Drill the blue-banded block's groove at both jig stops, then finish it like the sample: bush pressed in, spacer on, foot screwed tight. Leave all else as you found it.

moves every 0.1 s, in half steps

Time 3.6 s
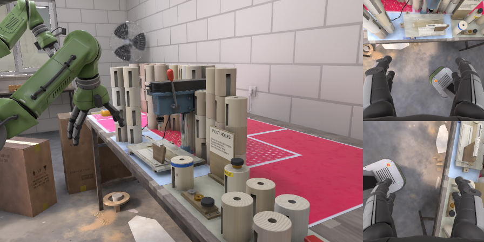C512 R434550461495592539578480559126t518426647i518574647m482574647r482426647e396532386 L377505558548588507535488407126t518574647i518426647m482426647r482574647e332493491

R499500498 L499498498t500499500i500501500m500501500r500499500
R500500500498496494500 L508508495508508505500t500494500i500506500m500506500r500494500
R500502504498488485500 L521526492518522510500t500488500i500512500m500512500r500488500
R502504511498478475500 L537546484531538518500t500491501i500507501m500507501r500493501
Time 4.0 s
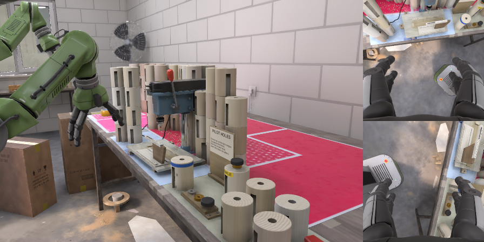C512 R434550462500593537572475564126t518426647i518574647m482574647r482426647e397532385 L380509557544589510524498403115t518565647i518435647m482435647r482565647e333494490

R502504518496470464500 L552560477543552527500t500486503i500521504m500521504r500479504
R501500521498466459500 L557564473551558532500t500503500i500501500m500501500r500499500
R501496523498464456500 L554560473552560533500t500502499i500501499m500501499r500499499
R500492526500464455500 L549554473552562533500t500503498i500495497m500495497r500505497
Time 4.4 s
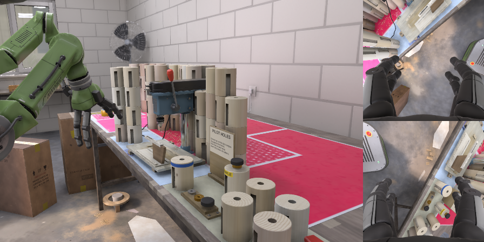C512 R436550467519591537542458580126t518426647i518574647m482574647r482426647e401533382 L392523552529591528477535409107t518564647i518440648m482440648r482560648e339504479

R499490529502464454500 L546548475552562533500t500496500i500501500m500501500r500499500
R498486530502464454500 L542546476550560534500t500474501i500536499m500536499r500464499e497534443
R498484530503462453500 L537542479551558536500t500499499i500499499m500499499r500501499
R499484532502462451500 L531540482552556538500
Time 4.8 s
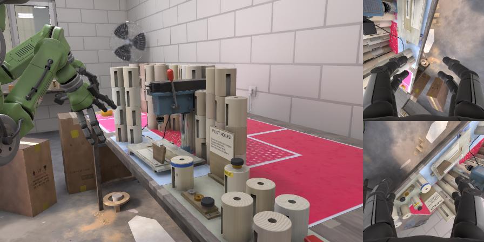C512 R436547474538580547501449586126t518426647i518574647m482574647r482426647e406533378 L401533549523583550431550449082t518552648i518454648m482454648r482546648e339512467

R499482529502464451500 L525538484554554539500t500513498
R501480528501466450500 L520536487553554542500
R503482527500466448500 L515536490554552544500
R504482526499466446500 L511536491553548547500i500499500m500499500r500501500
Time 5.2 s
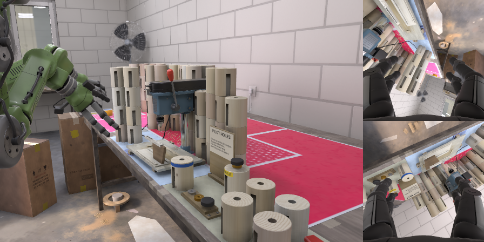C512 R437543481552562558460457581126t518426647i518574647m482574647r482426647e410533375 L405541547523566572405533500105t518561646i518439646m482439646r482561646e333520457

R507482522499468446500 L509538492554548548500
R507484519498470444500 L509538492553548549500
R507484519497470443500 L510540489553548549500e463516471
R507486519497470443500 L510542486551546550500
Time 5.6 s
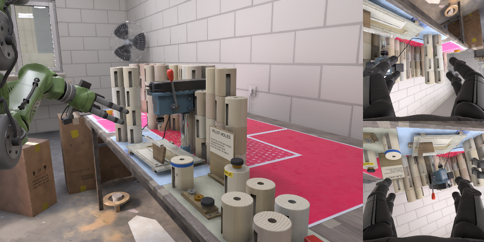C512 R439538486559540570429483569126t518426647i518574647m482574647r482426647e413532370 L408549545530545584409487539106t518561646i518439646m482439646r482561646e326525451

R506488517494472442500 L511546484550546553500
R504486514493474440500 L513550480550548553500
R504488514492476443500 L514552474548550553500
R501490513492476443500 L516552469547550551500
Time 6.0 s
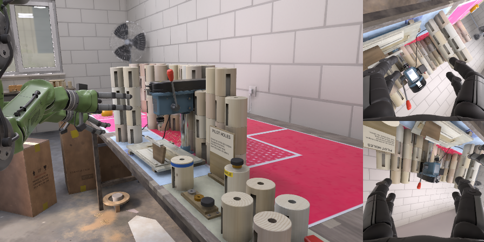C512 R440536490558522579418516555126t518426647i518574647m482574647r482426647e413531365 L411558541544530585437443553106t518561646i518439646m482439646r482561646e319528447

R500490514491476442500 L517554463545552552500
R497488514491476442500 L521556458545552552500
R494488516490476443500 L521556456547554551500
R492488517490476443500 L524552452546554549500
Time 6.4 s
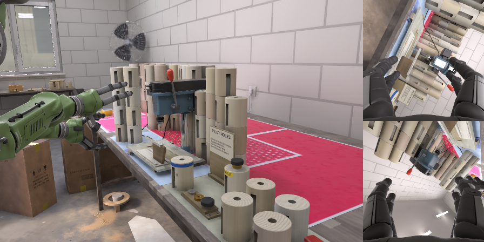C512 R439533494547503588428560536126t518426647i518574647m482574647r482426647e408530362 L417572531567524570493408538106t518561646i518439646m482439646r482561646e316531444

R490486518492478443500 L524546449546554549500
R488484522492478443500 L523542450549554547500
R486484523491478444500 L523536450550556544500
R485482524491478444500 L523526454550556542500
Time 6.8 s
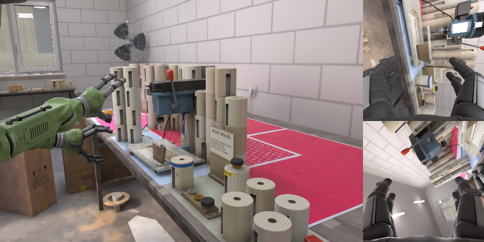C512 R436529499530493595456587521126t518426647i518574647m482574647r482426647e401531364 L423581519583529548535407496106t518561646i518439646m482439646r482561646e316533443

R486480526491478444500 L523520457554554539500
R487484525491478444500 L520514461555554538500
R489486524492478446500 L520508464557554537500
R491486523490478447500 L519504467559552533500
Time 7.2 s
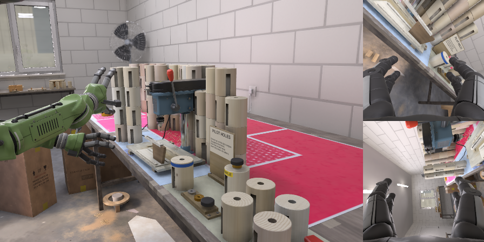C512 R433526505511490599493599510126t518426647i518574647m482574647r482426647e396533371 L427584510588538528547433443106t518561646i518439646m482439646r482561646e318533444

R491488523487478446500 L517500470561552532500
R494490520487478446500 L514496474563552531500
R497494518487480446500 L513494480563550529500
R499500517486480445500 L513494480563550529500
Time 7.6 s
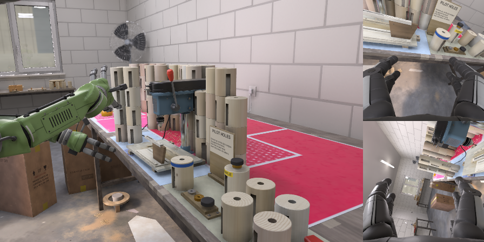C512 R432525509494499600533594503126t518426647i518574647m482574647r482426647e396535380 L430584504586548515527480406106t518561646i518439646m482439646r482561646e320534446

R500502514485478446500 L512492481566548529500
R502506511484478449500 L510492482566548529500
R505508508482480450500 L509492485565548527500
R506512506479480449500 L508492486567548526500
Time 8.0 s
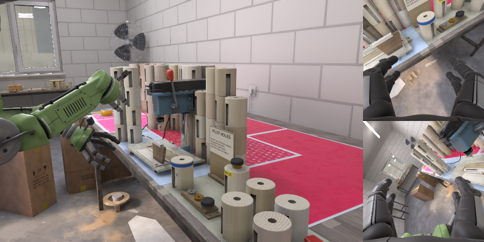C512 R433527512481517597567575500126t518426647i518574647m482574647r482426647e400536390 L432583501579560512490532406106t518561646i518439646m482439646r482561646e322533448

R505516504479478449500 L505494485568546528500
R507518503481476451500 L504496483568546528500
R507520500479476452500 L504498483566546529500
R506520498478476455500 L505498482568544528500
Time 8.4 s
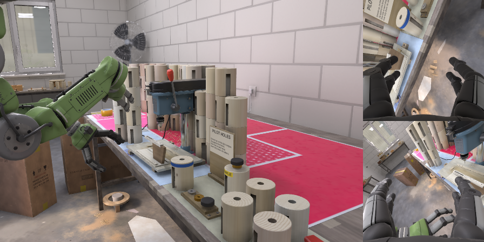C512 R435532512476540588589545504126t518426647i518574647m482574647r482426647e407536399 L433583498570569519451566443106t518561646i518439646m482439646r482561646e322533448

R505522497478474455500 L504498481567544526500
R504522495478472455500 L502498477567544526500
R501522494478470457500 L502498473568544528500
R500522493476468458500 L504498469569544527500
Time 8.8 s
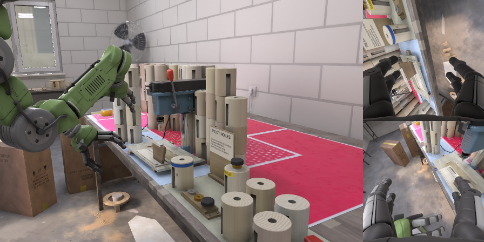C512 R436537511475559577597519517126t518426647i518574647m482574647r482426647e412535407 L434583494565570531428570493106t518561646i518439646m482439646r482561646e321533448

R500522493477468460500 L505496466571546526500
R497522492478468462500 L504494462570546524500
R497520492478466462500 L505492456569546523500
R497516492478464462500 L507490451569546520500
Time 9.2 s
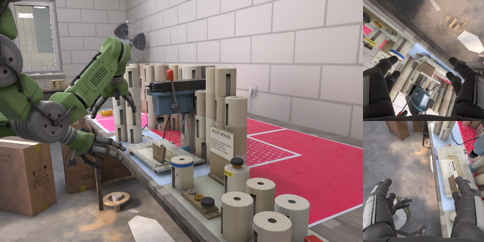C512 R436544509479579557590493543126t518426647i518574647m482574647r482426647e416533414 L436581485566560545427538557106t518561646i518439646m482439646r482561646e319534447

R497514492479464463500 L510486444570546517500
R498508494481468470500 L507488448561540513500
R500504496486476478500 L505488456546532509500
R501502497491486487500 L503492472529520505500
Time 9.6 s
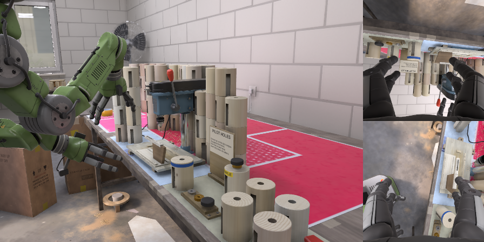C512 R436546508486589543576482563126t518426647i518574647m482574647r482426647e418530421 L438579475574548548445502583106t518561646i518439646m482439646r482561646e316535448

hold
hold
R497500499500500500500
hold
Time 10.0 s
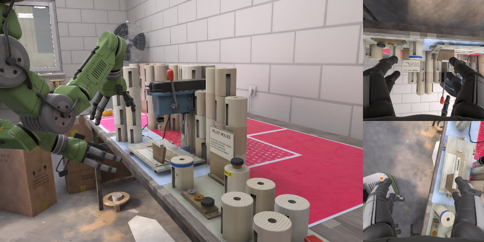C512 R436546508486590542575482564126t518426647i518574647m482574647r482426647e418530422 L438578474574547548446500584106t518561646i518439646m482439646r482561646e316535448

R499498498
L496498498
hold
hold
hold
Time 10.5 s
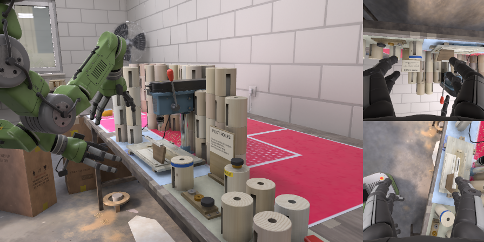C512 R436546508486590542575482564126t518426647i518574647m482574647r482426647e418530422 L438578474574547548446500584106t518561646i518439646m482439646r482561646e315535448

R497504499e500510500 L499506498e500508500
R497518499e500524500 L499520498e500522500
R499534498e500536500 L499532498e500536500
R499538498e500540500 L500536500e500540500
